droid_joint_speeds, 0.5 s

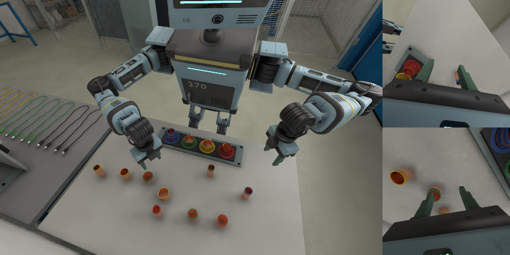R joints 102 31 -82 96 82 -94 4, 504 -131 88, -2 0 -100, -87 49 2, 62. L joints 114 75 -86 130 94 -93 -6, 368 330 153, 1 -1 -100, 87 49 0, 58. Torso joints 446. Base. Camera 801 143 727, -62 -20 -75, -31 95 0

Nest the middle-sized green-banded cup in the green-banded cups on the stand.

[-0.03, -0.14, -0.01, -0.41, -0.05, 0.07, -0.26, 0.44, 0.00, 0.00, 0.00, 0.00, 0.00, 0.00, 0.00, 0.47, 0.000, 0.000, 0.000, 0.000]
